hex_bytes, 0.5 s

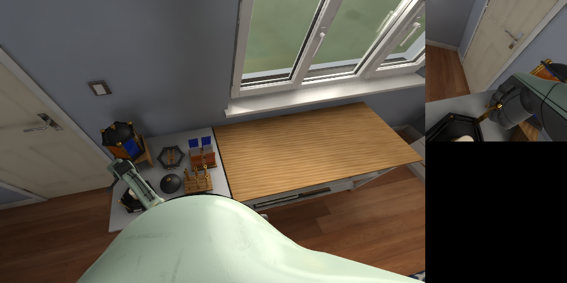R -495 890 385, -6 100 3, -79 -7 60, 7, tips 19 43 148, 30 68 150, 8 69 149, -13 52 68. Base. Camera 1787, 0 82 57, 100 0 0

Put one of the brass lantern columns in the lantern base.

8017FF80A800800800E9F7E875482D81486E82380385F81F800800800800800800
